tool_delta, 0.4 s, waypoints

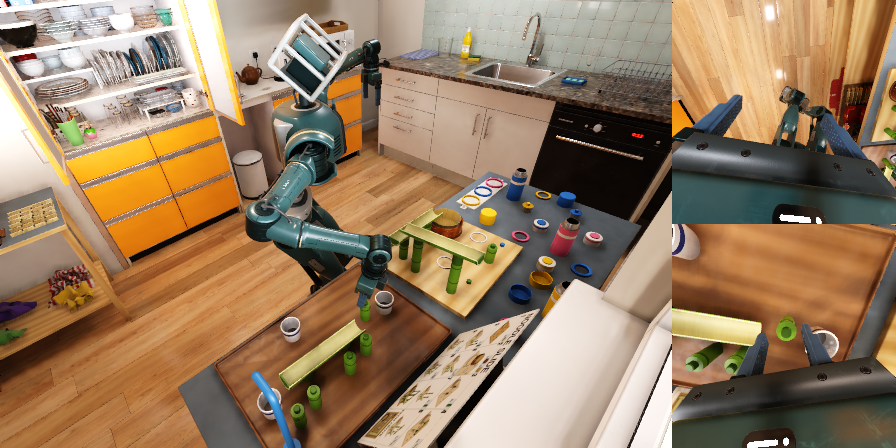R 35 788 649, -18 98 9, 42 0 91, 47. L 130 508 1552, 1 100 0, 37 -1 -93, 110. Base. Camera 896, -4 62 79, 100 6 0

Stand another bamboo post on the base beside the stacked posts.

R487501556500500500500 L500500500 B500500500
